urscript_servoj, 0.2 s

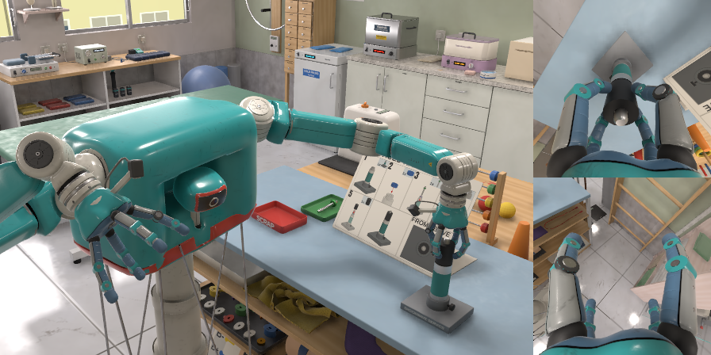R joints 8 81 37 143 -91 85 -27, 351 -353 446, 74 20 -64, -2 -95 -31, 126, tips 0 -73 123, 72 0 123, 0 72 123, -72 0 123. L joints 60 57 -51 72 -102 92 -166, 545 395 185, 0 0 -100, -99 17 -1, 39, tips 0 26 124, 28 0 123, 0 -27 124, -25 0 124. Torso joints 553. Base. Camera 906 -789 869, -56 73 -39, 79 61 0
servoj([0.1406, 1.4177, 0.6472, 2.4917, -1.5937, 1.4841, -0.4747]) # right
rq_move(0) # right
set_thumb([0.000, -0.073, 0.123]) # right
set_index([0.072, 0.000, 0.123]) # right
set_middle([0.000, 0.072, 0.123]) # right
set_ring([-0.072, 0.000, 0.123]) # right
servoj([1.0417, 0.9875, -0.8899, 1.2522, -1.7807, 1.6012, -2.8958]) # left
rq_move(175) # left
set_thumb([0.000, 0.026, 0.124]) # left
set_index([0.028, 0.000, 0.123]) # left
set_middle([0.000, -0.027, 0.124]) # left
set_ring([-0.025, 0.000, 0.124]) # left
set_torso([0.553])
set_base([0.000, 0.000, 0.0000])

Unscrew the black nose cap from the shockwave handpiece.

servoj([1.0418, 0.9868, -0.8902, 1.2512, -1.7809, 1.6007, -2.8962]) # left
rq_move(211) # left
set_thumb([0.000, 0.010, 0.117]) # left
set_index([0.003, 0.000, 0.113]) # left
set_middle([0.000, -0.005, 0.114]) # left
set_ring([-0.006, 0.000, 0.114]) # left
set_base([0.000, 0.000, 0.0001])
